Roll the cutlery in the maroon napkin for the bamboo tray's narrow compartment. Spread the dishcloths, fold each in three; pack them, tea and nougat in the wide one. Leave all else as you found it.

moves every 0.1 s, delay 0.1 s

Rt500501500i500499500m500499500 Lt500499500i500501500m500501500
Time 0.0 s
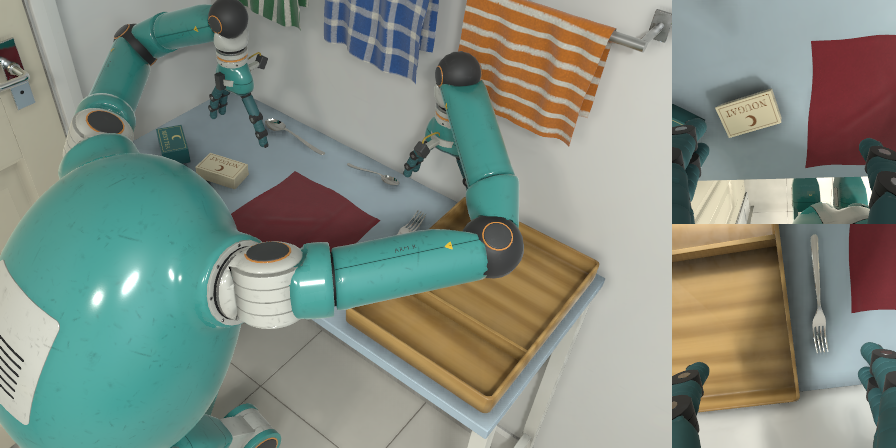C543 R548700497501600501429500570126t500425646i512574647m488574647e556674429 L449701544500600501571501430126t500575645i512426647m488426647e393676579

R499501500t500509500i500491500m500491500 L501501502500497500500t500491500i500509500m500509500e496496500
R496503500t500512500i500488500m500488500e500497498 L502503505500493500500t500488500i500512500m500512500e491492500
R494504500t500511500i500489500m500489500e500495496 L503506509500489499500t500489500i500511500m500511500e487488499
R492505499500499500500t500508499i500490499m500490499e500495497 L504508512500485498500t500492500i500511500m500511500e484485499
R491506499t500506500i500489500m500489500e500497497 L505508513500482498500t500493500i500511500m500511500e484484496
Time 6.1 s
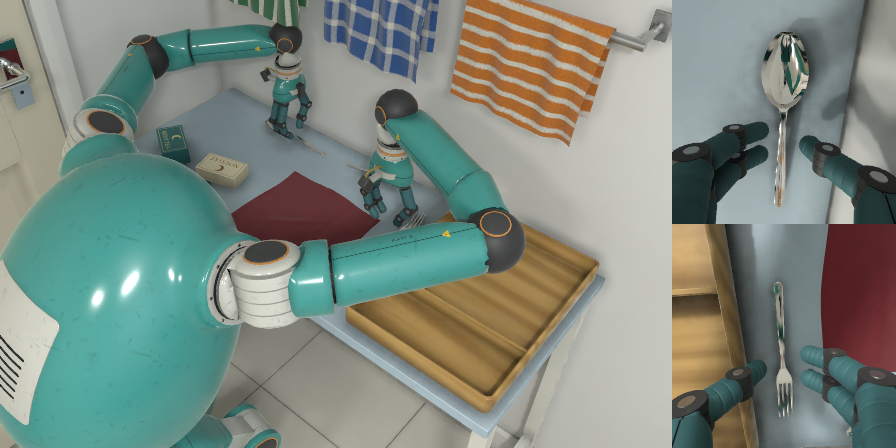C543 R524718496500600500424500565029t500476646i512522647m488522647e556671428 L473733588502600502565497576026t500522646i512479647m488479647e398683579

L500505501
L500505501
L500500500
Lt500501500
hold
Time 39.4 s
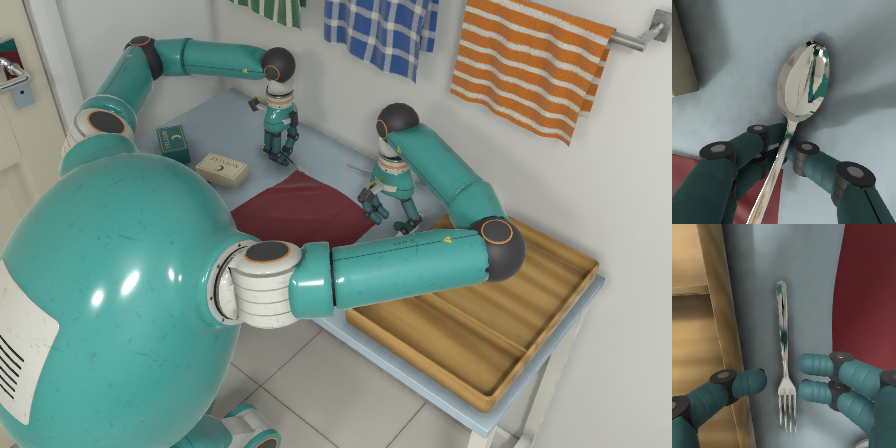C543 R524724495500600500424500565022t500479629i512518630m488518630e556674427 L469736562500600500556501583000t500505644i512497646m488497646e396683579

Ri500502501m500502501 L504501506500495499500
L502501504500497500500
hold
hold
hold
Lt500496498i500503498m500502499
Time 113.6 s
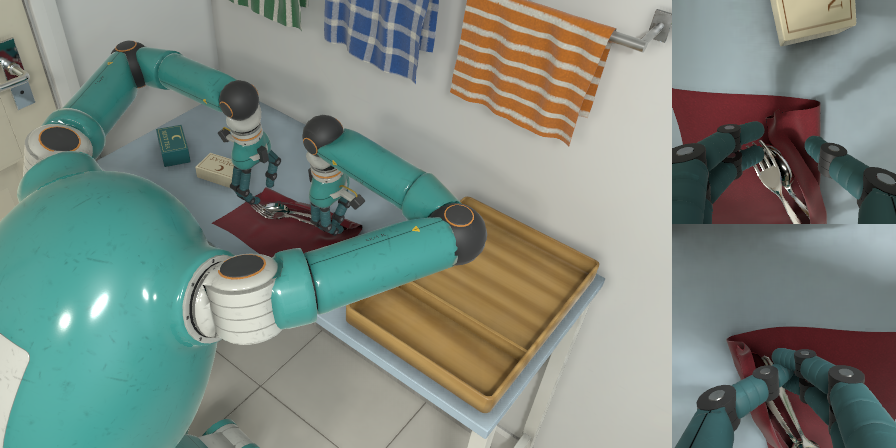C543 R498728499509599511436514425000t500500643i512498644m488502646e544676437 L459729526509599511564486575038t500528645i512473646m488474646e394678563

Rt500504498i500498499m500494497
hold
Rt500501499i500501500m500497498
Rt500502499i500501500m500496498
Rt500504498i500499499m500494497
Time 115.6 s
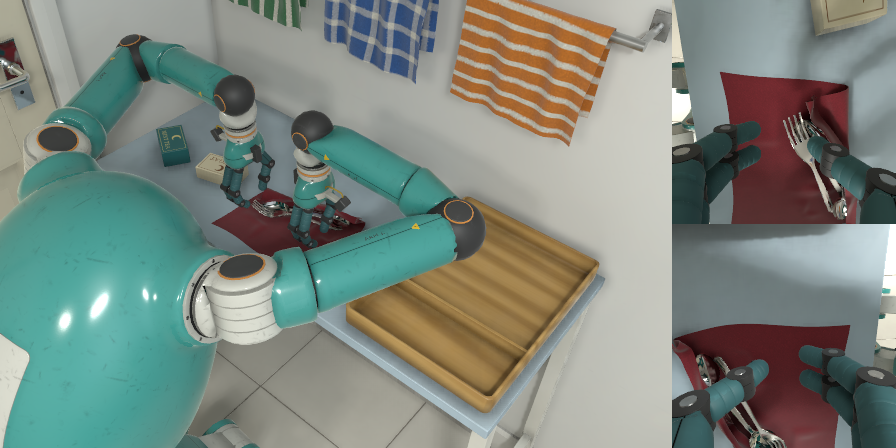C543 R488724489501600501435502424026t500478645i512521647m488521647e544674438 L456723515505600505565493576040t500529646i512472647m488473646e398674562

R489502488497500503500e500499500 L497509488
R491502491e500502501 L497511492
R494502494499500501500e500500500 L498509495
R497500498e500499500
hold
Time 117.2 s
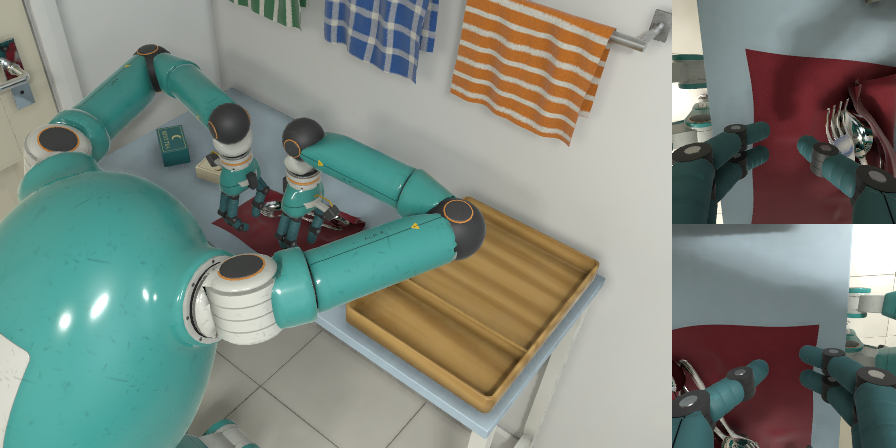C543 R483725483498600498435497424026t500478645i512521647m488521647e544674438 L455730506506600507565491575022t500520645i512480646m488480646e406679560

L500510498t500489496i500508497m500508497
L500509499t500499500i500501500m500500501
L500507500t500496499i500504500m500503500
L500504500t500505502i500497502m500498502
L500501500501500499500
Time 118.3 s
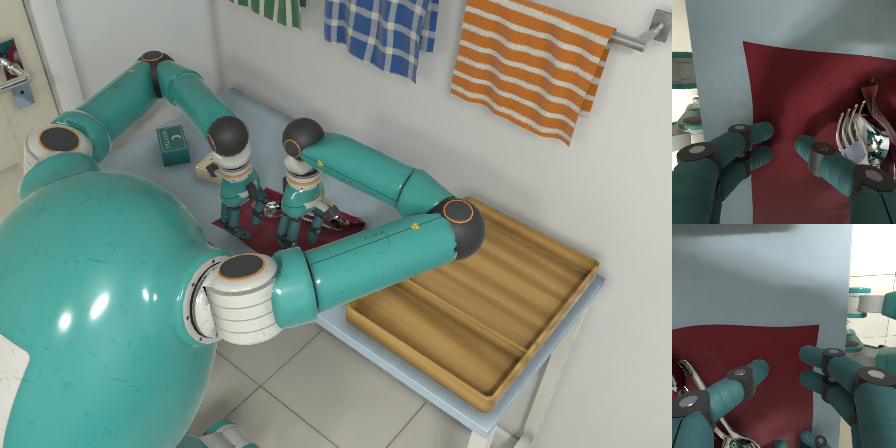C543 R483725483498600498435497424026t500478645i512521647m488521647e544674438 L455735505507599508565489575019t500518646i512483647m488483647e406682560

L500501500
L500501500
L500501500
L500501500
hold
hold
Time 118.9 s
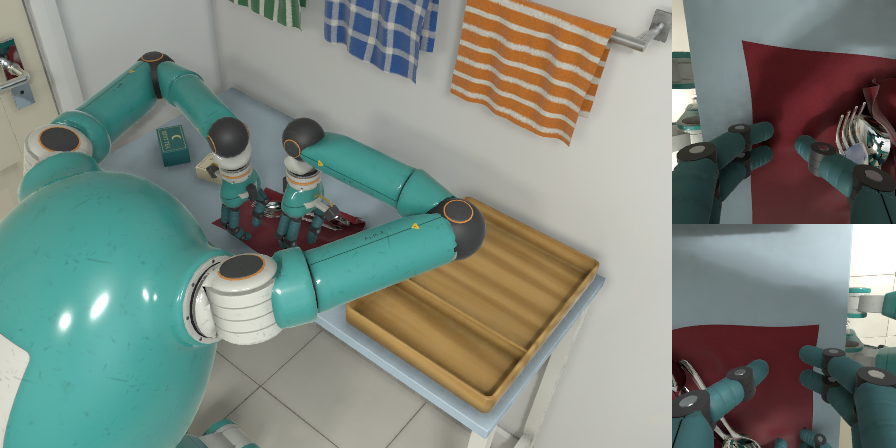C543 R483725483498600498435497424026t500478645i512521647m488521647e544674438 L455736505507599508565489575019t500518646i512483647m488483647e406682560

L500500501t500502500i500498500m500498500
L503500504499499501500t500511500i500488500m500490500
L507501508498499502500t500519500i500481500m500481500
L508501509t500518500i500480500m500481500
L507501509499500501500i500482499m500483499
L505501505499500501500i500486499m500487499
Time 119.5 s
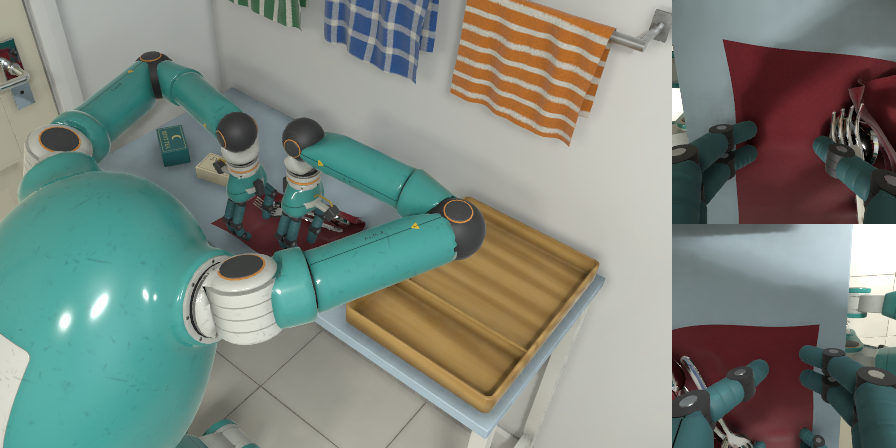C543 R483725483498600498435497424026t500478645i512521647m488521647e544674438 L458736508505600506564492576053t500536646i512466647m488467647e406682560

L502501502i500490499m500490499
Li500494500
Li500497500m500497500
Li500500501m500499501
Li500501501m500501501
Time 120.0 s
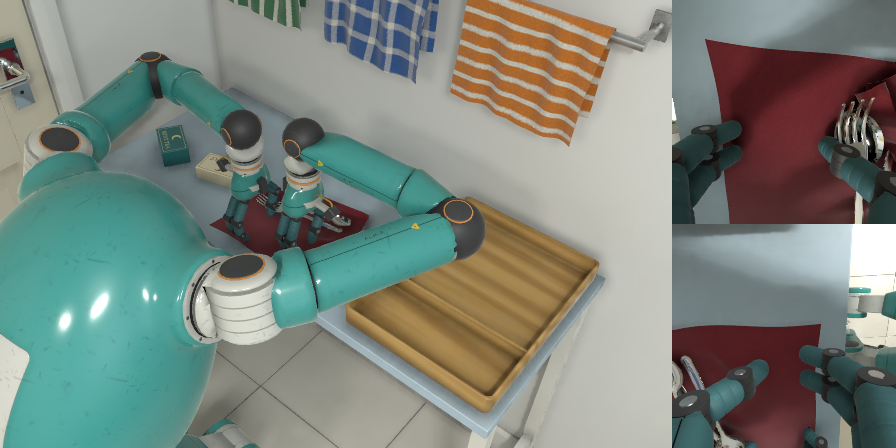C543 R483725483498600498435497424026t500478645i512521647m488521647e544674438 L459736509504600505565493576066t500539646i512456646m488456646e405683560

Li500502501m500502501
Li500503501m500503501
Li500503501m500504501
Lt500505499i500499500m500499500
L503501504500500500500t500513500i500489500m500489500
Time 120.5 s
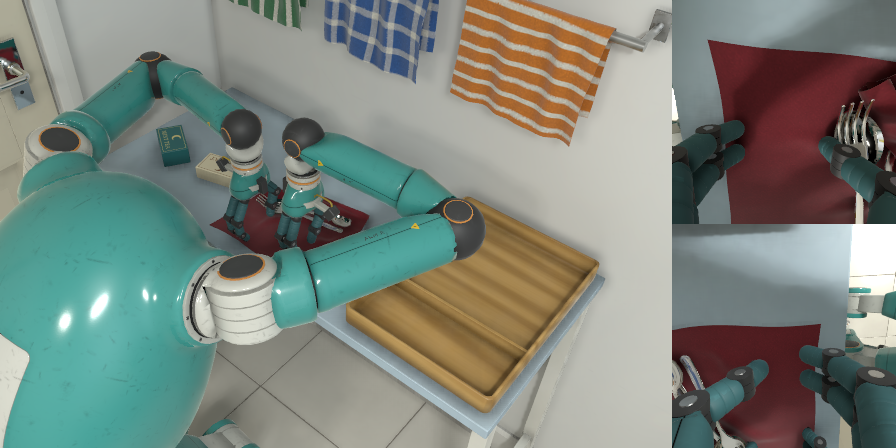C543 R483725483498600498435497424026t500478645i512521647m488521647e544674438 L458736509504600505565494576064t500539646i512458647m488458647e405683560

L507501509499501500500t500521500i500478499m500478499
L509501511499501501500i500476498m500476498
L509501510i500480498m500481498
L506500506500500500500i500494499m500495499
Li500504501m500504501
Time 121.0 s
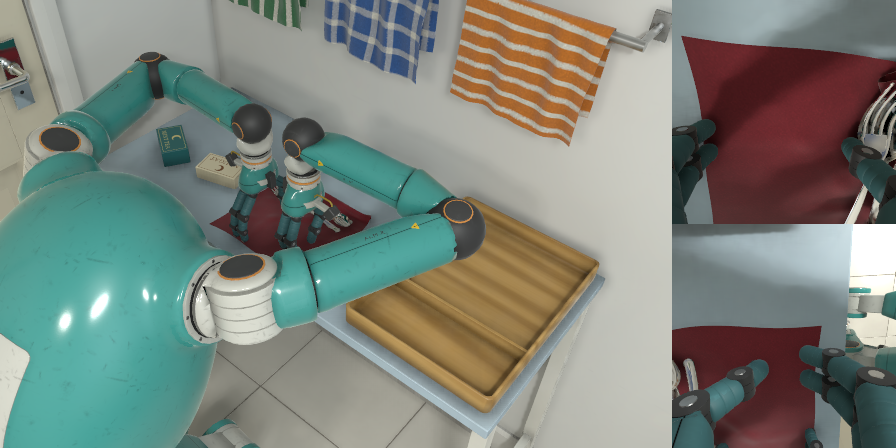C543 R483725483498600498435497424026t500478645i512521647m488521647e544674438 L462736513502600503565496576111t500560646i512432645m488433646e405683561

L501500501i500508501m500507501
hold
Lt500501500
hold
Lm500501500
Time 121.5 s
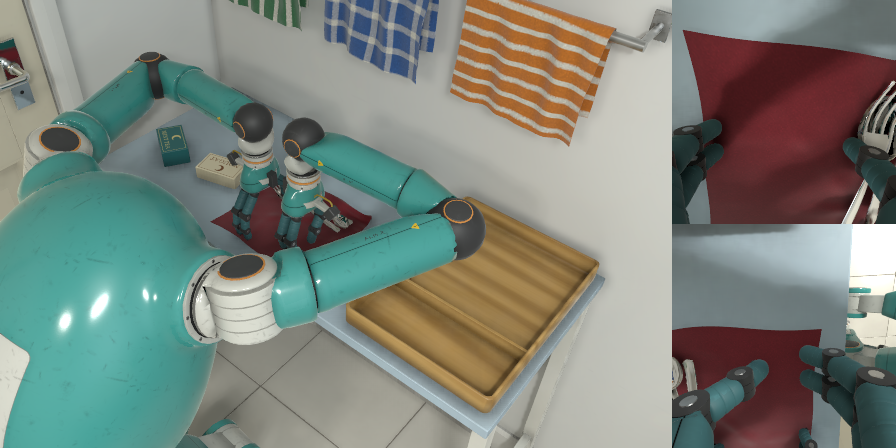C543 R483725483498600498435497424026t500478645i512521647m488521647e544674438 L462736514503600503565496576105t500561646i512439646m488439646e405683561

Rt500497500i500502500m500502500 Li500503500m500503500
R500501500t500493500i500507500m500507500 L499496500t500491500i500512500m500511500
R500503500 L498491499t500489499i500513500m500513500
R499506499 L496489499499500500500t500490500i500513500m500513500
R498508499 L494489499t500494500i500513500m500513500
R497508500 L490492500499500501500t500496500i500513500m500513500
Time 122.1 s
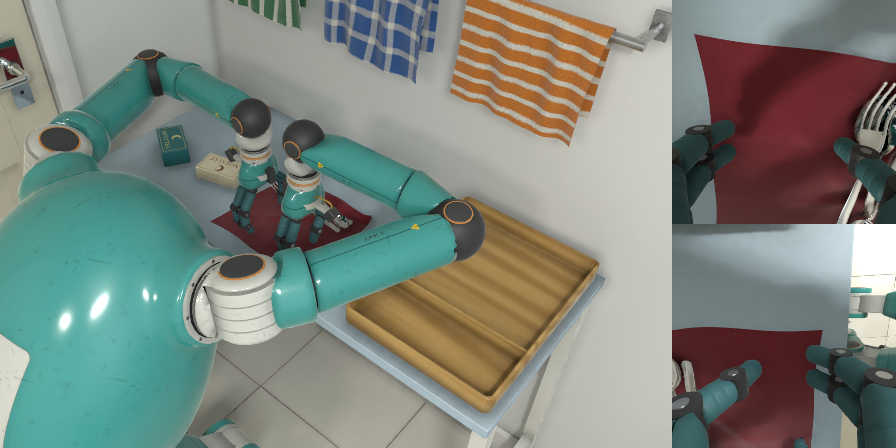C543 R483727483498600498435497424039t500472645i512527647m488527647e544675438 L462733513503600503565496576083t500551645i512452646m488451646e404681561

R498508500 L487497501498500502500t500495500i500512500m500512500
R498508500 L484500503498500502500t500492500i500512500m500512500
R498508500 L481500503498500502500t500491500i500505500m500506500
R498507500 L483501503t500491500i500505500m500505500
R498507500 L486501503498500501500t500488500i500504500m500504500
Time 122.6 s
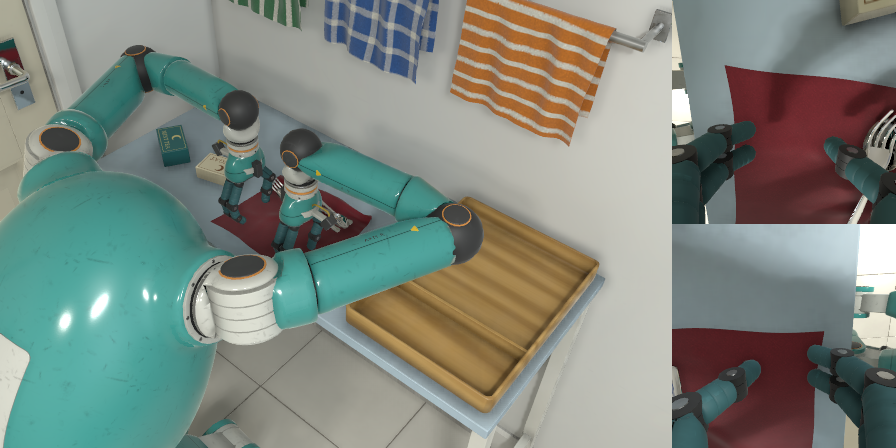C543 R482731483498600498435497424040t500471645i512528647m488528647e543678439 L453731514500600500565500576055t500541646i512469646m488469646e396680563

R499508500 L489505502t500499500i500501500m500501500
R499507500 L492510501499500501500t500493499i500507499m500507499
R499505500 L496511501t500495500i500501500m500501500
R499504500 L498509500t500492498i500504499m500505499
Lt500499500i500499500m500499500
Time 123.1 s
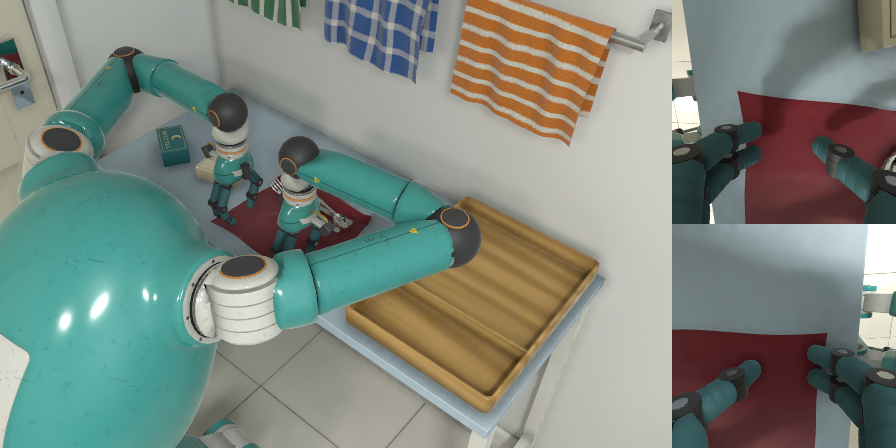C543 R481735483498600498435497424040t500471645i512528647m488528647e543680440 L448734515499600498565502576041t500532645i512474646m488474646e392682564

L499502500t500499501
Lt500500501i500498501m500498501
L500500500
hold
R500501500 L500501500
R500502500 L500502500
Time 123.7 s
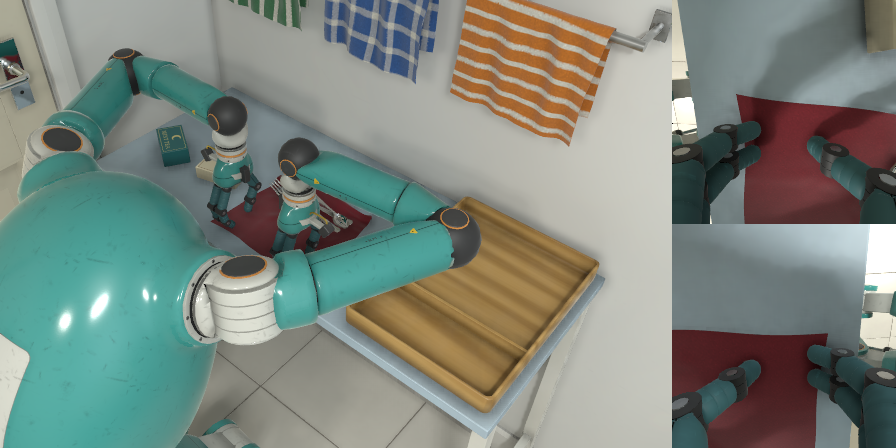C543 R481735483498600498435497424040t500471645i512528647m488528647e543681440 L448736515499600498565503576040t500529646i512472647m488472647e391683564

R500502500 L500502500
R500502500 L500502500
R500503500 L500503500
hold
Lt500501500
hold
R500502499499500500500t500499501
Lt500501501
hold
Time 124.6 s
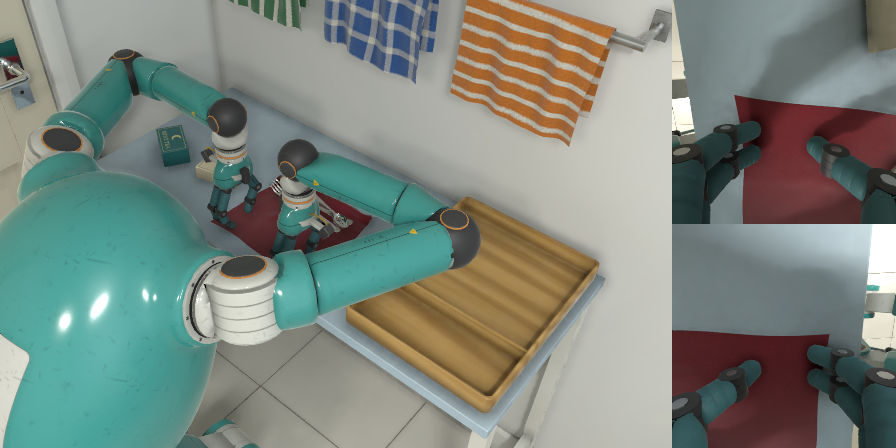C543 R481736483498600498435498424040t500471645i512528647m488528647e543681440 L448736515499600498565502576039t500529645i512472647m488472647e391683564

R500503500
Rt500502500i500496499m500498500 Lt500499501i500503500m500503500
Rt500505500i500494499m500495500 Lt500496500i500505500m500505500
R500502500 Lt500495500i500505500m500505500
Rt500505500i500495500m500495500 Lt500495500i500505500m500505500
Rt500505500i500496500m500495500 Lt500495500i500505500m500505500
Ri500496500m500495500 Lt500495500i500505500m500505500
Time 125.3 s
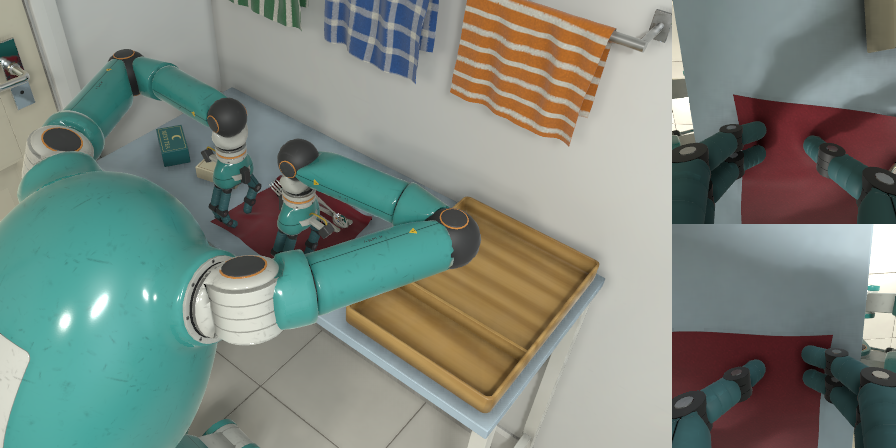C543 R481736483498600498435498424030t500476645i512523646m488523647e543681440 L448736515499600498565502576031t500525645i512477647m488478647e391683564

Rt500504500i500496500m500495500 Lt500495500i500505500m500505500
Rt500504500i500496500m500495500 Lt500496500i500505500m500505500
Rt500504500i500496500m500495500 Lt500496500i500505500m500505500
Rt500504500i500496500m500495500 Lt500496500i500505500m500505500
Rt500504500i500496500m500495500 Lt500496501i500505500m500505500
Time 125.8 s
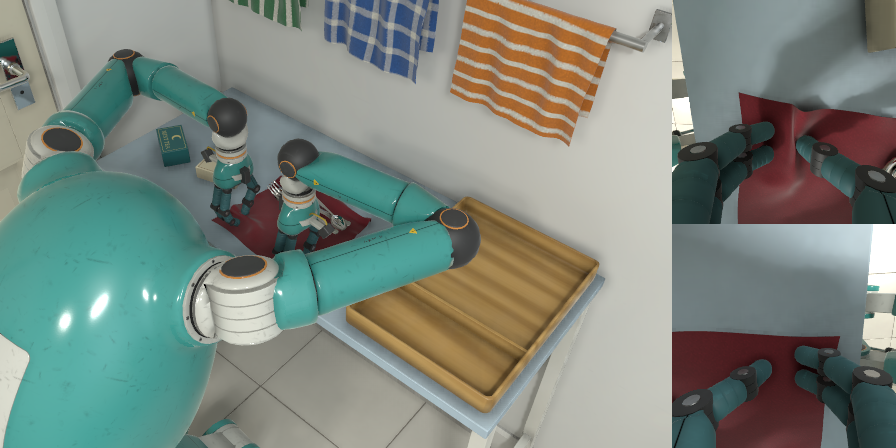C543 R481736483498600498435497424018t500481645i512517646m488516647e543681440 L448736515499600498565502576018t500519645i512484647m488485647e391683564

Rt500504500i500496500m500495500 Lt500496501i500505500m500506500
Rt500504500i500496500m500495500 Lt500496500i500505500m500506500
Rt500504500i500496500m500495500 Lt500495500i500505500m500506500
Rt500504501i500496500m500495500 Lt500495500i500505500m500506500
Ri500496500m500495500 Lt500496500i500505500m500506500
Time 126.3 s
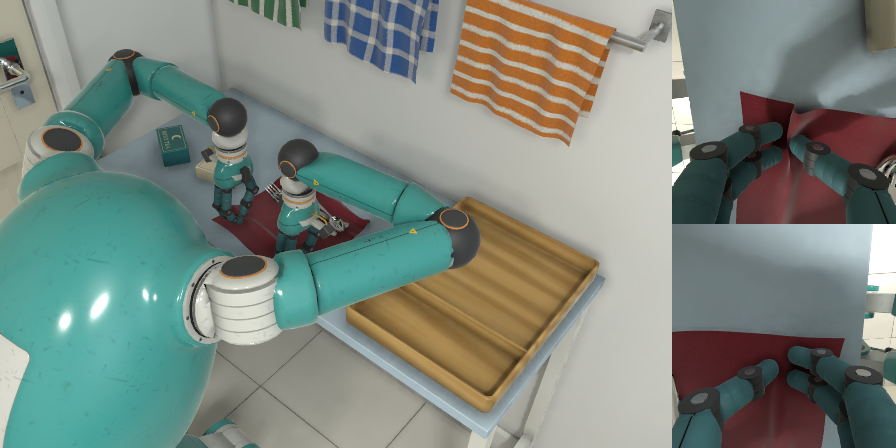C543 R481736483498600498435497424005t500488645i512511646m488508647e543681440 L448736515499600498565502576002t500512645i512492647m488493647e391683564

R500503500t500504501i500496501m500495500 Lt500496500i500505500m500506500
Rt500505500i500495500m500494500 Lt500495500i500506500
R500503499t500505500i500495500
R500502499t500505500i500494500 Lt500498499i500502499m500503499
Rt500501500i500497500 L500503501t500494498i500505498m500506498
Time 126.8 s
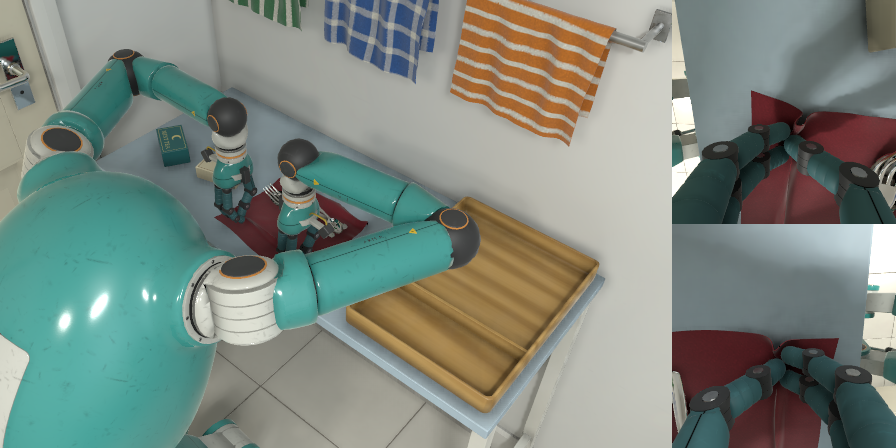C543 R481736483498600498435497424000t500493646i512505647m488503647e543681440 L448736515499600498565502576000t500509646i512497648m488498648e391683564

Rt500505498i500497498m500495498 Lt500491496i500507496m500508496
R501503500t500508496i500494497m500492496 L501502501t500490496i500508497m500509496
Rt500510496i500493497m500491496
Rt500509496
Ri500496498 L500503501i500507496
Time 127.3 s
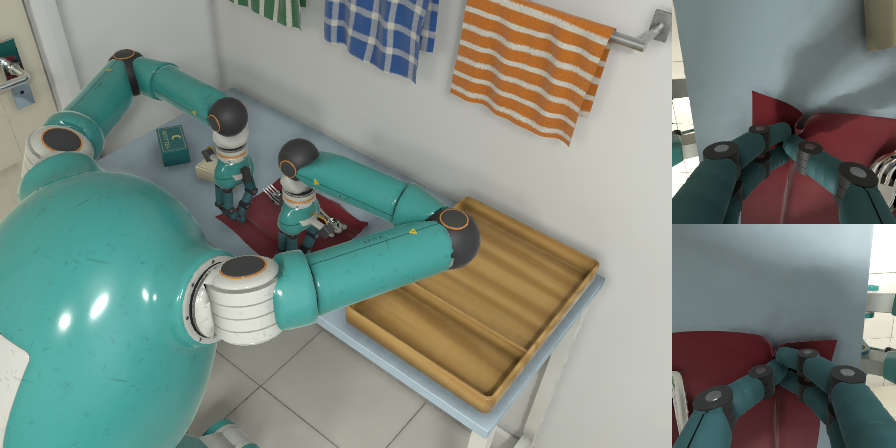C543 R481736484498600498435497424000t500496645i512501646m488502647e543681440 L448736515499600498565502576000t500508646i512498647m488498647e391683564

R501502501
R501503501 L501502501
Li500507497
R501503500 L501503501
R501502500 Lm500506497
R501502500 L500502501
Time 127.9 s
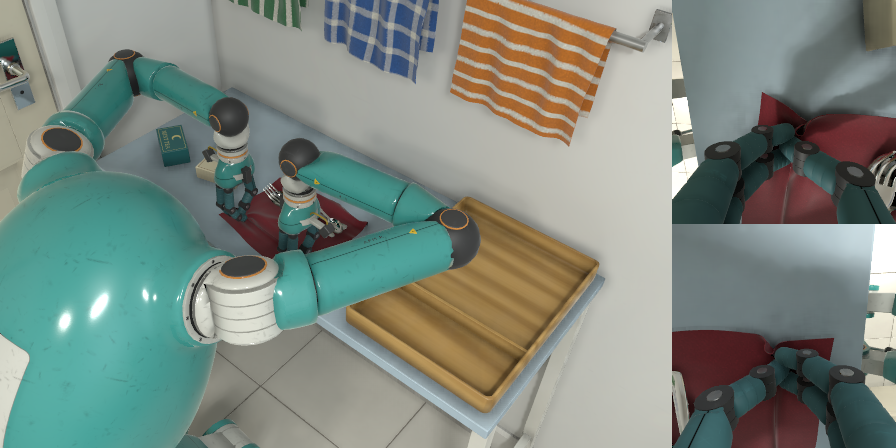C543 R481736484498600498435497424000t500496645i512501646m488501647e543681440 L449736516499600498565502576000t500505645i512500646m488502646e392683564

R501502501
R501503501 L500502502
hold
hold
L501503501
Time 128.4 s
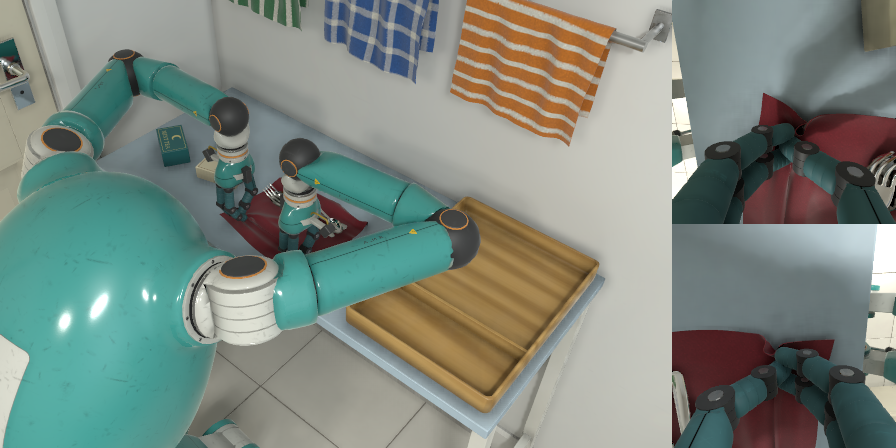C543 R482736484498600498435497424000t500497644i512501646m488499646e543681440 L449736516499600498565502576000t500505645i512500646m488501646e391683564

R502502501
L501502502
R501503500
R501503500
hold
R501502501 L501503502
hold
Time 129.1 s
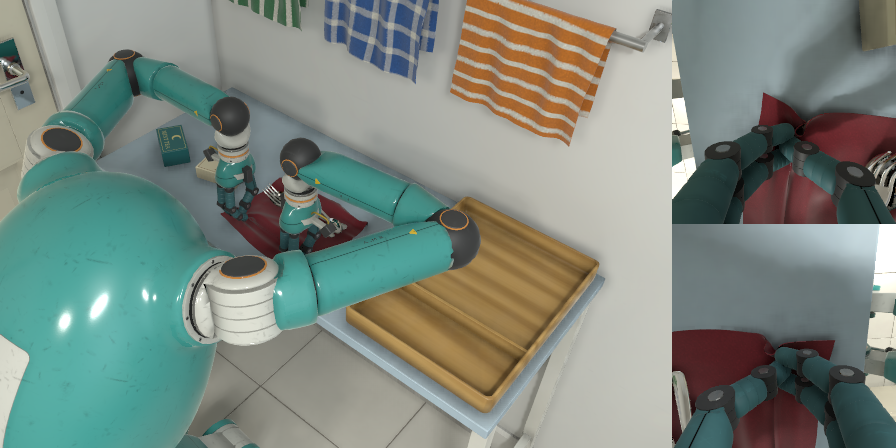C543 R482736484498600498435497424000t500497644i512501646m488499646e543681440 L449736516499600498565502576000t500504644i512500646m488501646e392683564

R501503501
L500502501
R502503501 L501502502
hold
hold
R501502501 L500503501
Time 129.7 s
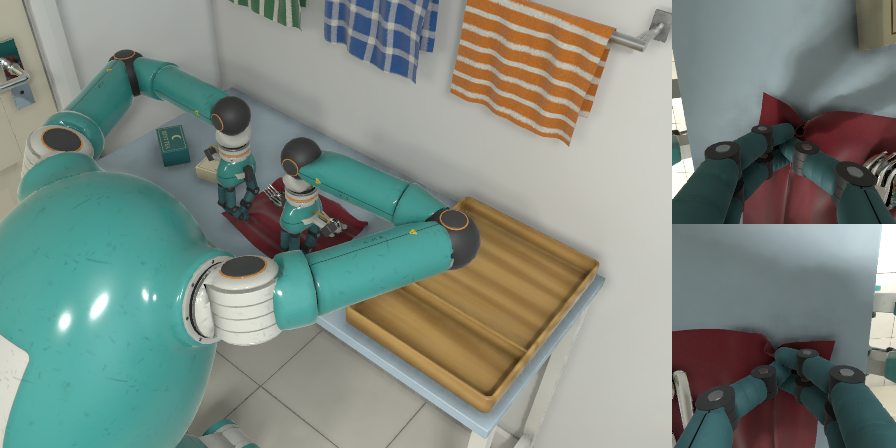C543 R482736485498600498435497424000t500497644i512501646m488499646e543681440 L449736516499600498565502576000t500504644i512500646m488501646e392683564

hold
hold
R502503501 L501502502
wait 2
L501503501
R501502501
R502502501
L501502502
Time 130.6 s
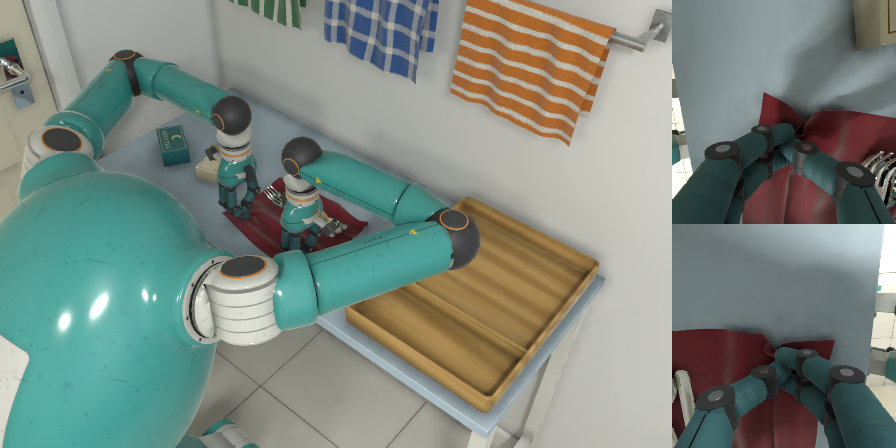C543 R483736485498600498435497424000t500497644i512501646m488499646e543681440 L450736517499600498565502576000t500504644i512500646m488501646e392683564

R501503501
hold
R501503500 L500503501
hold
hold
R501502500
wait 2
R501499501 L500500502
R502496501 L501497502500499501500
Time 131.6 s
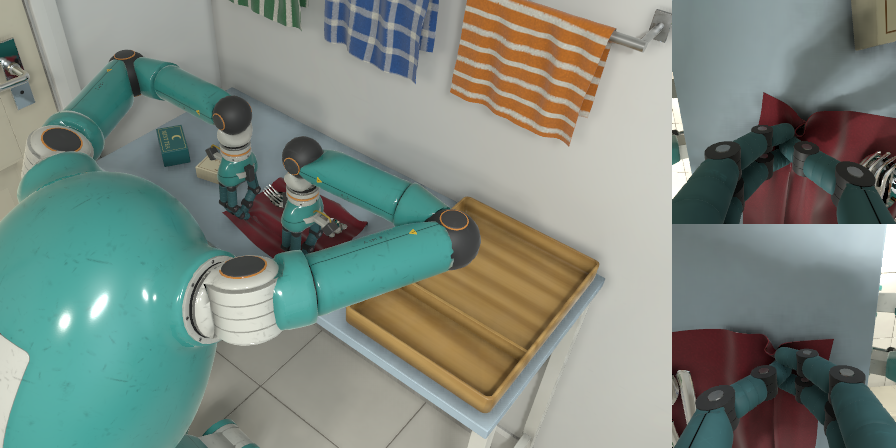C543 R483736485498600498435497424000t500498644i512501646m488499646e543681440 L450736517499600498565502576000t500504644i512500646m488501646e392683564

R502492501 L501493502
R502490502 L501490502
R502489503 L502489503
R503489503 L503490503
R504490504 L503490503
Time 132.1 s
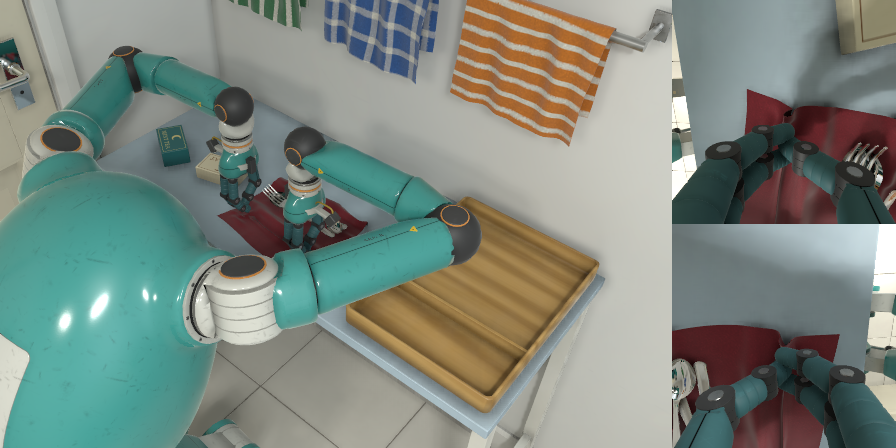C543 R484731487498600498435497424000t500498644i512501646m488499646e543679440 L451732518498600498565503576000t500504644i512501646m488501646e392681564

R504491505t500497502i500503501m500505501 L503490504t500503501i500495500m500495500
R504491506 L504490505
R505491506t500497501 L504491505t500502500i500497500m500497500
R506492506m500503500 L504492505t500496499i500503499m500502499
R506494506 L505493505t500495498i500505498m500504498
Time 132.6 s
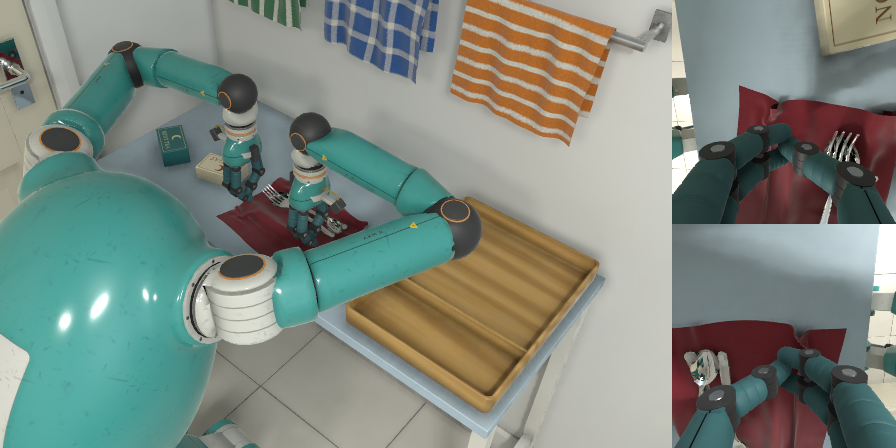C543 R486726489498600497435497424000t500498644i512503646m488502646e543676440 L453727521498600498565503576000t500504644i512498645m488498646e393679564

R504495506t500499501i500500499m500501500 L504495504
R503497504t500501500i500499499m500500499 L503497503t500499499i500502499m500502499
L501498501
L500499500t500498499i500503499
R500499500i500498500m500499500 Lt500497499m500503499
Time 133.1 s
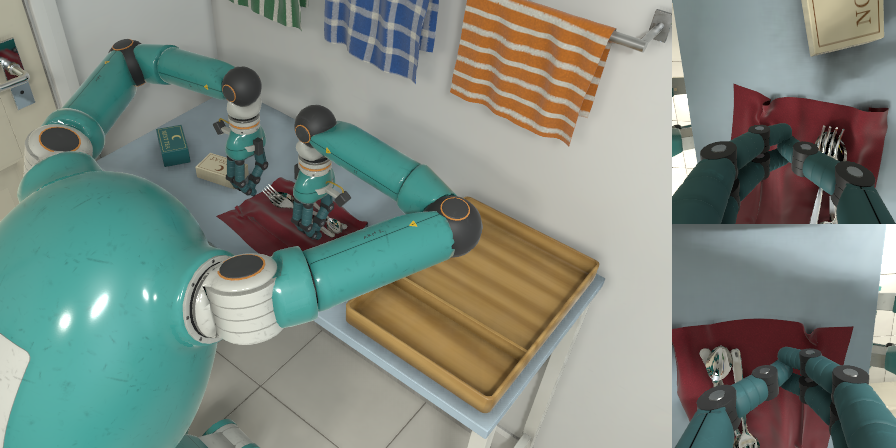C543 R488724491498600497435497424000t500499644i512503646m488502645e543675440 L454724522498600498565503576000t500503644i512498645m488499646e393677563

Ri500498499
Ri500498499
Rt500499500i500499499m500501500 Lt500498499i500502499m500502499
Ri500499500 Lt500499499m500501499
Rm500500499
Rt500501499i500497499m500499499 Lt500498499m500502499
Rt500501500 Lt500496499i500503499m500503499
Rt500502500m500498500 Lm500503498
Lt500497499m500502499
Rt500501500i500498499m500499500 Lt500500499i500501499m500501499
Rt500498501i500501500m500501500
Rt500497501m500502500 Lt500499499i500502499m500502499
Rm500501500 Lt500496498i500504498m500504498
Rt500499500i500498500m500500499
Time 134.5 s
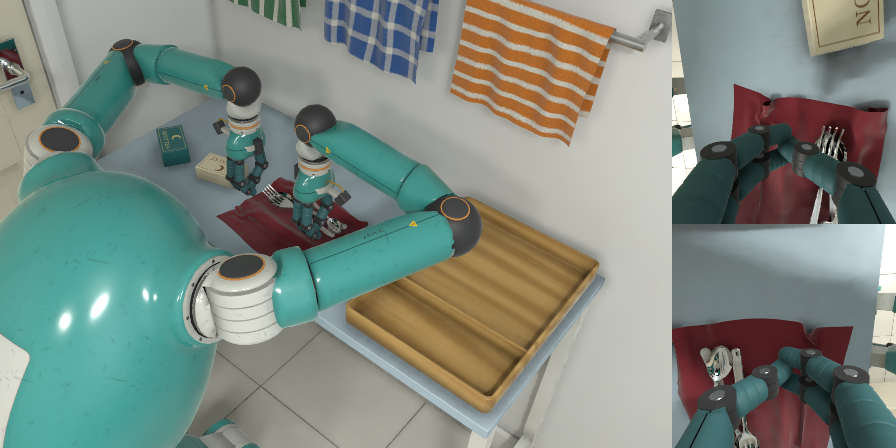C543 R488724491498600497435497424000t500498644i512503647m488502646e543675440 L454724522498600498565503576000t500503643i512499645m488499645e393677564

Rt500501500i500498500m500499500
Ri500497499
Rt500499500i500498499
Rt500497501i500500499m500501501
Rm500501500
Rt500499500i500499499m500500499
Rt500501500
Rt500502499i500497499m500499499
Rt500502499i500496499m500498499
Ri500497499
hold
Rt500501500m500499500
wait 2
Rt500500501i500498499
Ri500499500m500500499
Rt500499500m500501500
Rt500497501i500501500
Rt500497501i500499500
Rt500499500i500498499m500499500
Rt500500499
Rt500499500
Rt500501500 Lm500503499
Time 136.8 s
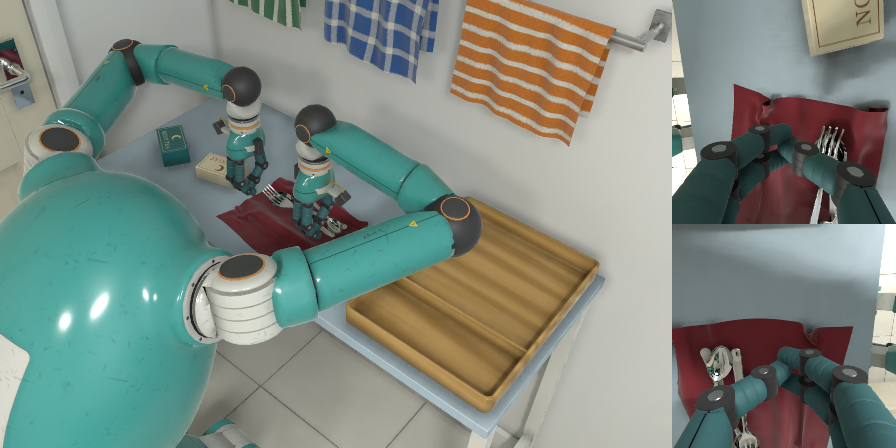C543 R488724491498600497435497424000t500498644i512503646m488502646e543675440 L454724522498600498565503576000t500503643i512499645m488499645e393677564

R498502499501501499500t500496501i500503500m500504500 L499501499t500501500i500499500m500498500
R496504496t500486502i500513501m500514501 L496503497501500500500t500512502i500487501m500487501
R493506494t500478502i500519501m500519501 L494506495t500521502i500480501m500478501
R491507493501500500500t500479501i500519500m500520501 L492508493501500499500t500522502i500480501
R491508492501500499500m500514500 L492509493i500485501m500486501
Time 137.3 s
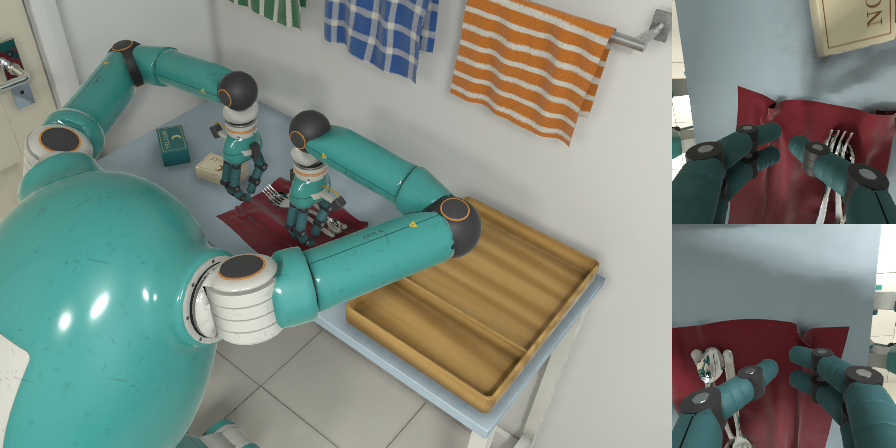C543 R486726490499600499434498425016t500482646i512516647m488515647e543676441 L452726521498600499565502576015t500517645i512486646m488485646e393678564

R491509492501500499500 L493509494501501499500m500493500
R492510493t500498500i500503500m500503500 L494509495
R492511493501500500500m500501500 L494510496
R493510494 L495511497m500499500
R494509495 L497510498501500499500
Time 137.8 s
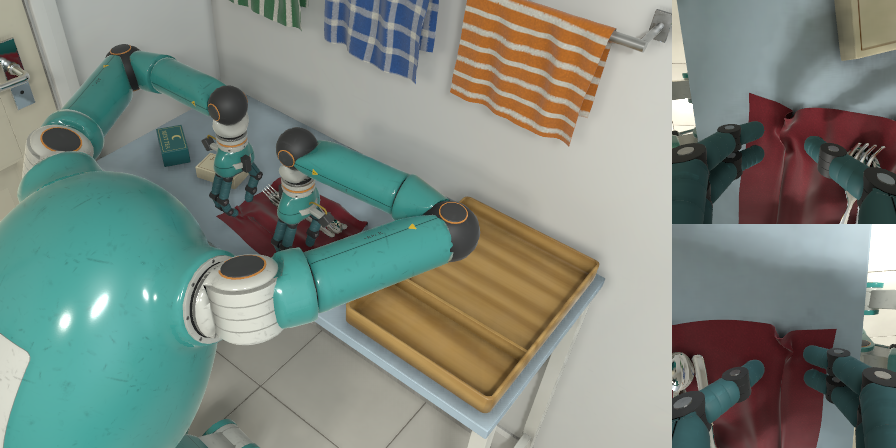C543 R481732485500600501434501425034t500474645i512525646m488525646e542679441 L448732518500600500565500576035t500526645i512475647m488475646e391681564

R496508496500500499500 L498508498
R497506498 L498506499
R498503499 L499503500
L500501500
hold
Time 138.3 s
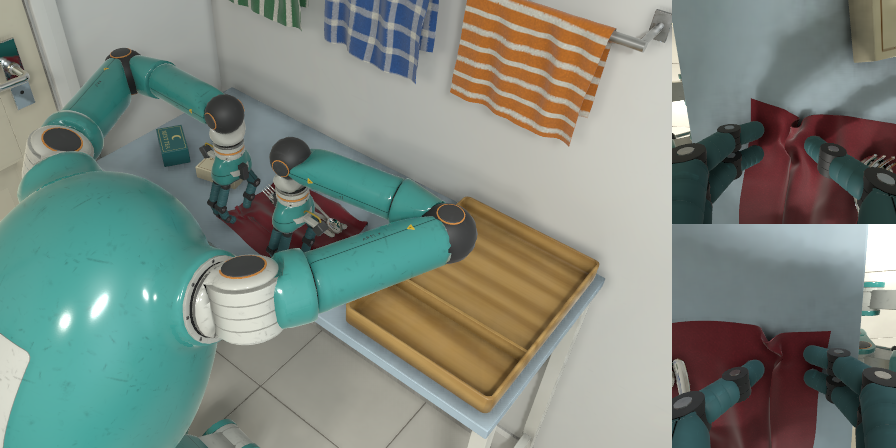C543 R480734484501600501434501425034t500474645i512525646m488525646e542681442 L448735517501600501565499576035t500526645i512475647m488475646e390683564

R500500500
hold
R500501500 L500501500
R500503500 L500502500
R500503500 L500503500
R500503500 L500504500
R500503500 L500504500
R500503500 L500503500
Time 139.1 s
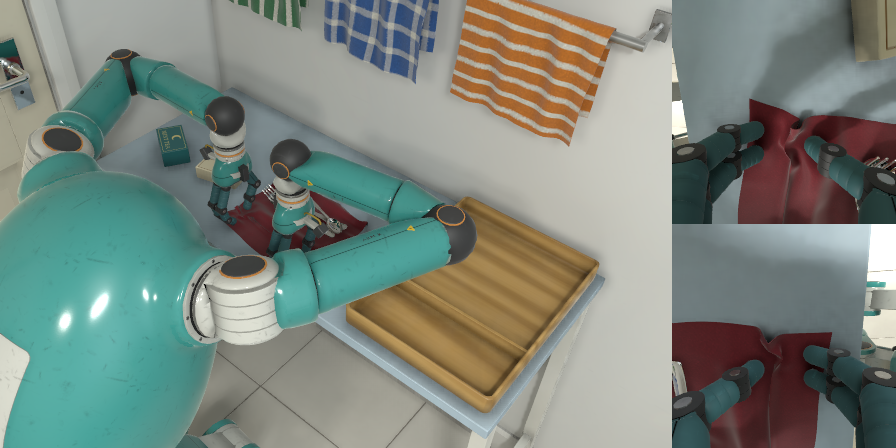C543 R480736484501600501434501425034t500474645i512525646m488525646e542682442 L448736517501600501565499576035t500526645i512475647m488475646e390683564

R500504500 L500504500
hold
Rm500501501
Ri500501501
Lm500499501
R501503500
Ri500502501 L500503501i500499501
Rm500502501 Lm500498501
L500503500
Ri500502501 Li500499501
Rt500502500i500499501m500499501 Lt500498500i500501501m500501501
R501503500500500500500t500504500i500496500m500496500 L500503501500499500500t500496500i500504500m500504500
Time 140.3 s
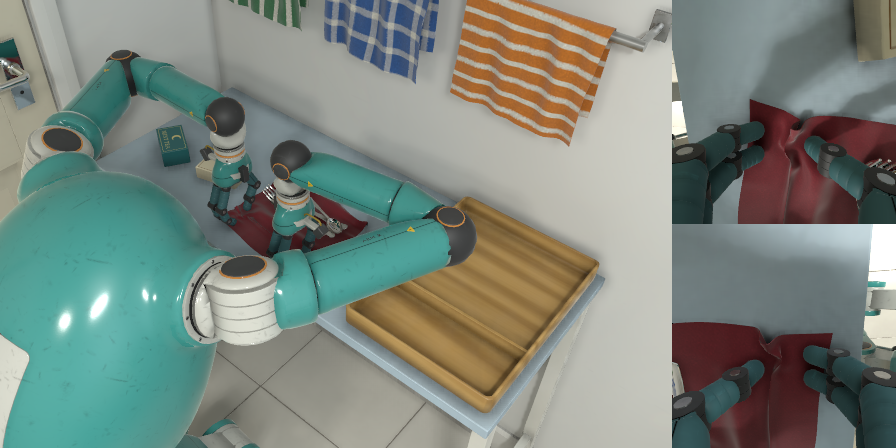C543 R480736484501600501434501424034t500474645i512525646m488525646e542682442 L448736517500600501565499576034t500526645i512475646m488475646e390684564

R501503501499499501500t500504500 L501503501500499501500t500496500m500505500
Rt500504500i500495500m500496500 Lt500496500i500505500m500505500
R502503501t500504500i500496500m500496500 L501503502500500500500t500496500m500505500
R501503501t500504500i500496500m500496500 Lt500496500i500504500m500504500
Rt500504500i500496500m500496500 L500503501t500496500i500504500m500504500
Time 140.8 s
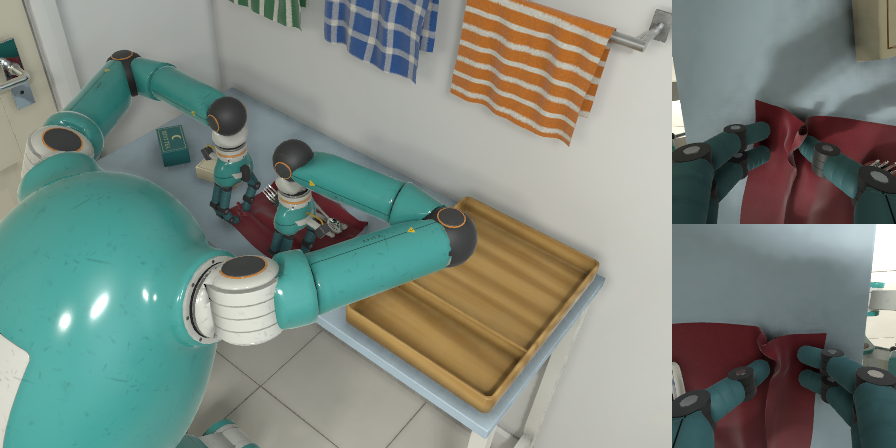C543 R480736485500600500435500424023t500479645i512519646m488520646e542682442 L448736518500600500565500576023t500521645i512480646m488482646e390684564

R501503500t500504500i500496500m500496500 L501503501t500496500m500504500
R501503500t500504500i500496500m500496500 Lt500496501i500503501m500504501
R501503501t500504500i500496500m500496500 L500503501t500496501i500503501m500504501
Rt500504500i500496500 Lt500496500i500504500m500504500
R500504500t500504500i500496500m500496500 L500504501t500495500i500505500m500505500
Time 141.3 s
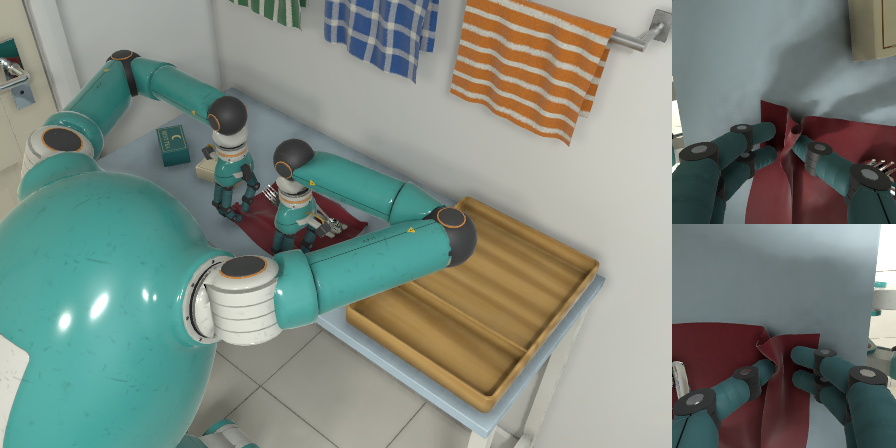C543 R480736485500600501435501424014t500483645i512514646m488514646e542682442 L448736518500600500565500576012t500515646i512485647m488487647e390684564

R500504500t500504500i500496500 L500504501t500495500i500505500m500505500
R500504500t500505500i500496500m500496500 L500503501t500495500m500504500
R500503500i500496500m500496500 Lt500495500i500504500m500505500
Rt500505500i500496500 L500503501t500495500i500504500m500505500
R500504499t500505500i500496500m500496500 Lt500496500i500504500
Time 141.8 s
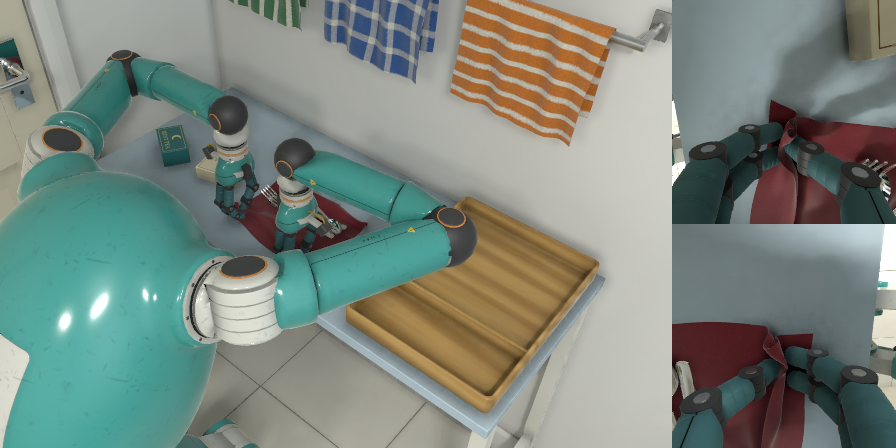C543 R481736486500600501435501424004t500487645i512508646m488509646e542682442 L449736519500600500565500576000t500508645i512491646m488494646e390684564

R501504500t500505500i500496500m500496500 L500504501t500495500i500504500m500505500
Rt500505500i500496500 L501504501t500500499i500505500m500501500
R500503499t500505500i500496500m500496500 Li500505500
R500504499t500506500i500495500m500496500 L501504501t500500499i500506499
Rt500506499m500495500 L501503502t500496499i500502499m500503499
